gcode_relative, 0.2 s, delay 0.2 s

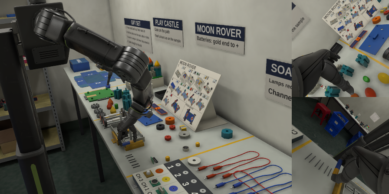R 279 -218 871, 1 0 -100, -100 2 -1, 30, tips 13 10 104, 13 67 105, 5 36 56, -8 33 50, -18 33 45. L 410 357 962, 0 0 -100, -98 18 0, 81, tips 13 10 103, 18 -89 104, 3 -90 105, -11 -90 102, -24 -88 86. Base. Camera 10 -1221 1451, 33 88 -35, 92 -38 -9

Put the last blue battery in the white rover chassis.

T1 G91 G1 X2.2 Y8.9 Z14.7 A0.0 B0.2 C-8.0 S14.7
T1 M100 (middle) 0.0 1.0 -1.3
T1 M100 (ring) 0.1 0.8 -1.6
T1 M100 (little) -0.4 1.0 -0.6
